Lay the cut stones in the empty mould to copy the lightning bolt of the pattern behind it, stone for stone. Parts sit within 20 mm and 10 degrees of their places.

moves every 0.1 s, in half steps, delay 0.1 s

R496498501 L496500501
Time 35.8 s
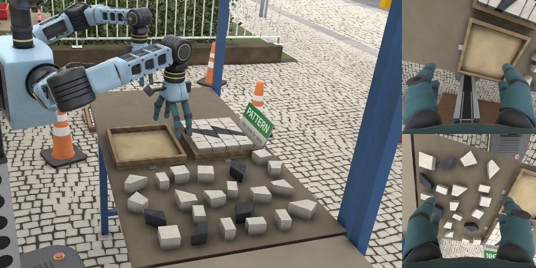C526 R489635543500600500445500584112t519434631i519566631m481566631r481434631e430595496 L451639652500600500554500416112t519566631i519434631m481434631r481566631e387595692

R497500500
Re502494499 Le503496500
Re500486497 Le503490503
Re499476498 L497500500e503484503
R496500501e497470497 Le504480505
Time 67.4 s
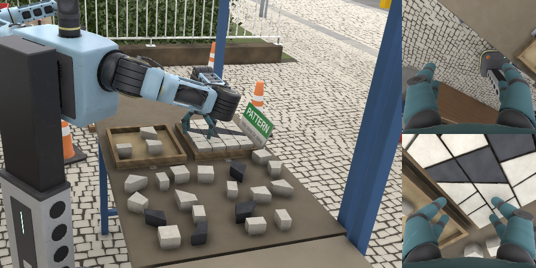C526 R515682629500600500589500455077t519453631i519546631m481547631r481453631e525621553 L376639691500600500580500440112t519566631i519434631m481434631r481566631e312601651

R584498472500594500500
R581498472500594500500
R581498472500594500500
R581500472499594498500
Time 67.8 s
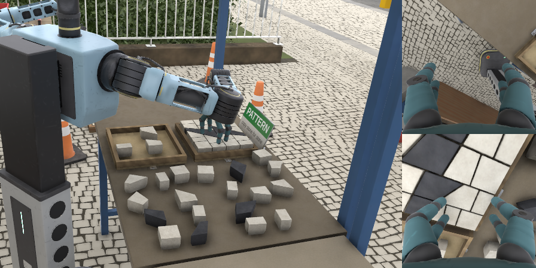C526 R528682626499600500556500417077t519453631i519546631m481547631r481453631e526621549 L376639691500600500580500440112t519566631i519434631m481434631r481566631e312601651

R582500471500594497500
R581500472500592497500
R581498472502592499500
R582498471500594500500
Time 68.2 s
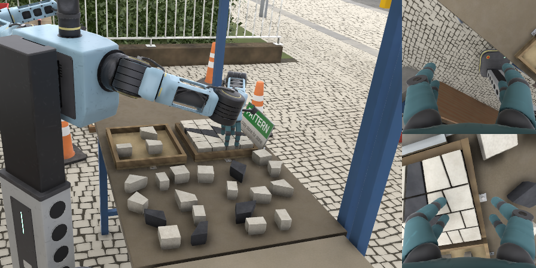C526 R542682622500600500502500400077t519453631i519546631m481547631r481453631e527621547 L376639691500600500580500440112t519566631i519434631m481434631r481566631e312601651

R582500471500594500500
R581504472499594498500
R581512472499594498500
R581520472499594498500
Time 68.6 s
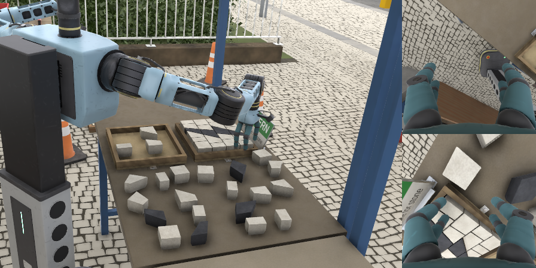C526 R559683617499600500442500419077t519453631i519546631m481547631r481453631e526620548 L376639691500600500580500440112t519566631i519434631m481434631r481566631e312601651

R576526473499588498500
R552520481500562497500
R525510490
hold
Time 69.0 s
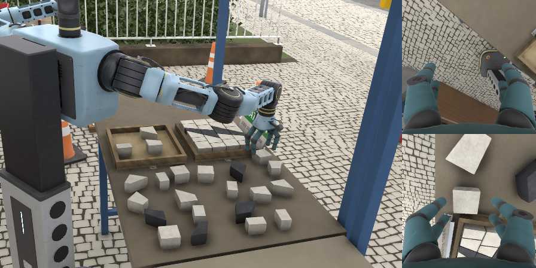C526 R571686613499600500411499454077t519453631i519546631m481547631r481453631e526621552 L376639691500600500580500440112t519566631i519434631m481434631r481566631e312601651

hold
hold
R499518498t500507500i500494500m500494500r500505500
R500534500t500513500i500488500m500488500r500511500
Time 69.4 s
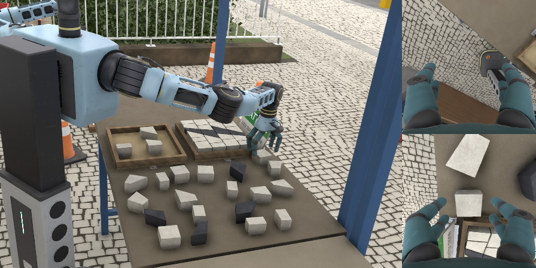C526 R571687613500600500410500456077t519453631i519546631m481547631r481453631e525621552 L376639691500600500580500440112t519566631i519434631m481434631r481566631e312601651

R499532498t500513500i500488500r500511500
R499518498t500512500i500488500m500489500r500511500
Rt500505500i500490500m500489500r500512500
Rt500499500i500499500m500495500r500505500
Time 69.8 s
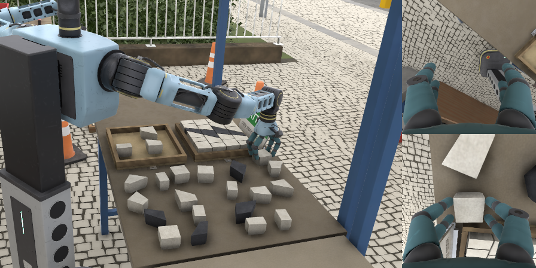C526 R571691613500600500410500456050t519468631i519534631m481535631r481465631e525623553 L376639691500600500580500440112t519566631i519434631m481434631r481566631e312601651

Rt500501500m500499500r500501500
R499498498t500507499i500491498m500491498r500509498
R499486498t500514498i500481496m500482496r500519496
R499470498t500517496i500475493m500475493r500525493
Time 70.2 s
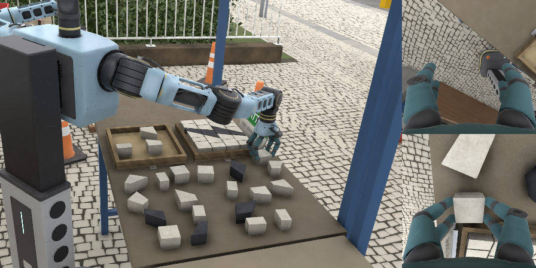C526 R571691613500600500410500456049t519468631i519533631m481533631r481468631e525623553 L376639691500600500580500440112t519566631i519434631m481434631r481566631e312601651

R497434500i500475494
R487408503500496500500
R448418519500480500500
R405450542500462500500
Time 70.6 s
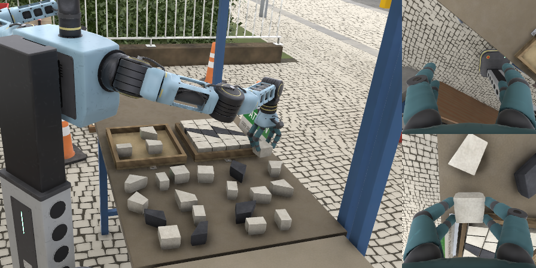C526 R569679614500600500412501452048t519469631i519533631m481533631r481469631e527619550 L376639691500600500580500440112t519566631i519434631m481434631r481566631e312601651

R374480558500448500500
R362494562498442501500
R358498563500440503500
R358498563500440503500
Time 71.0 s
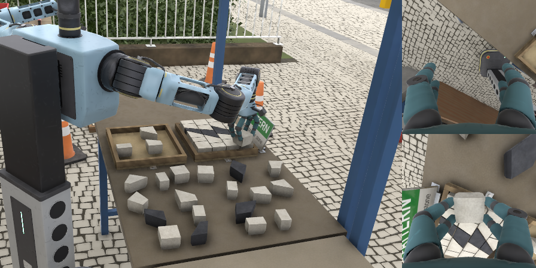C526 R546677624501600500432500427048t519469631i519533631m481533631r481469631e526620550 L376639691500600500580500440112t519566631i519434631m481434631r481566631e312601651

R358498563501440502500
R358498563501440502500
R359498562501442502500
R359498562500442503500
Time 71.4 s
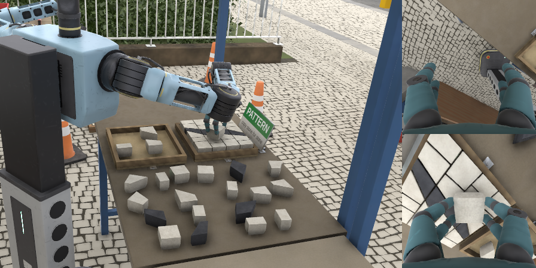C526 R521677635500600500462500408048t519469631i519533631m481533631r481469631e524622558 L376639691500600500580500440112t519566631i519434631m481434631r481566631e312601651

R359498562500442500500
R361496564500442500500
R361498561501440502500
R361498561501440502500
